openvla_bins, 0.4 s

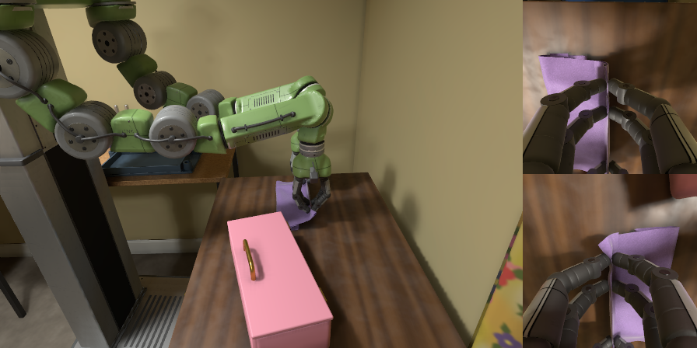R 130 79 823, 6 88 47, -100 3 7, 0, tips 18 -5 147, 18 10 146, -18 7 146, -18 -8 147. L 137 9 955, 6 88 47, 100 -3 -7, 0, tips 18 4 147, 18 -11 147, -18 -10 146, -18 5 146. Base. Camera 512, -7 -88 -47

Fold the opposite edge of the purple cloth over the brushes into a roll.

134 137 133 128 128 128 0 128 128 128 128 128 128 128 128 128 128 128 128 134 137 132 128 128 128 0 128 128 128 128 128 128 128 128 128 128 128 128 128 128 128
